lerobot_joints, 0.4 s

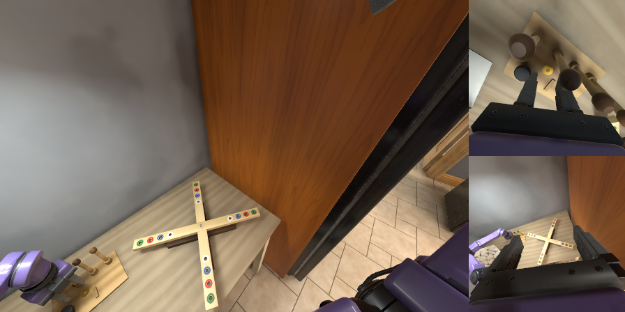R joints -20 124 -84 81 75 130 -22, 344 -275 1607, 67 42 -61, 43 -89 -15, 94. L joints 102 81 50 101 66 73 55, 424 459 878, 0 0 -100, 83 -56 0, 36. Torso joints 837. Base. Camera 132 -26 1564, 74 -24 -63, -31 -95 0
{"right_j1.pos": -19.7, "right_j2.pos": 123.5, "right_j3.pos": -84.3, "right_j4.pos": 80.6, "right_j5.pos": 75.1, "right_j6.pos": 130.1, "right_j7.pos": -22.4, "right_grip.pos": 100, "left_j1.pos": 101.7, "left_j2.pos": 81.4, "left_j3.pos": 49.8, "left_j4.pos": 100.5, "left_j5.pos": 66.3, "left_j6.pos": 72.6, "left_j7.pos": 54.9, "left_grip.pos": 38, "t1.pos": 837.0, "forward.pos": 0.0, "left.pos": 0.0, "turn_left.pos": 0.0}

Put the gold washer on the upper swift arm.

{"right_j1.pos": -19.7, "right_j2.pos": 123.5, "right_j3.pos": -84.3, "right_j4.pos": 80.6, "right_j5.pos": 75.1, "right_j6.pos": 130.1, "right_j7.pos": -22.4, "right_grip.pos": 100, "left_j1.pos": 96.7, "left_j2.pos": 77.6, "left_j3.pos": 48.5, "left_j4.pos": 96.7, "left_j5.pos": 69.8, "left_j6.pos": 64.4, "left_j7.pos": 59.9, "left_grip.pos": 38, "t1.pos": 837.0, "forward.pos": 0.0, "left.pos": 0.0, "turn_left.pos": 0.0}
